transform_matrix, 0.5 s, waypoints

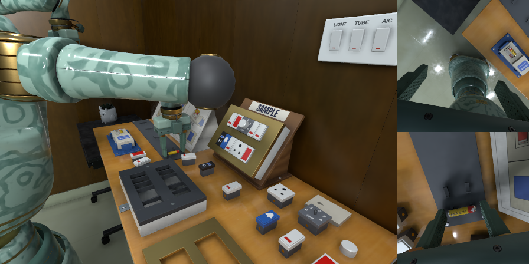R 426 -300 21, 1 0 -100, 86 -50 1, 55. L 400 153 278, 0 0 -100, 0 -100 0, 110. Base. Camera -83 -686 350, 80 46 -38, 50 -87 0
right matrix: 0.505 0.863 0.006 0.426 0.863 -0.505 -0.003 -0.300 0.000 0.006 -1.000 0.021; gripper: 0.055
left matrix: 1.000 -0.001 0.003 0.400 -0.001 -1.000 0.001 0.153 0.003 -0.001 -1.000 0.278; gripper: 0.110
base: 0.000 0.000 0.000

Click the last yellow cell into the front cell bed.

right matrix: 0.504 0.864 0.006 0.426 0.864 -0.504 -0.003 -0.299 0.000 0.007 -1.000 0.021; gripper: 0.039
left matrix: 1.000 -0.001 0.002 0.400 -0.001 -1.000 0.001 0.153 0.002 -0.001 -1.000 0.278
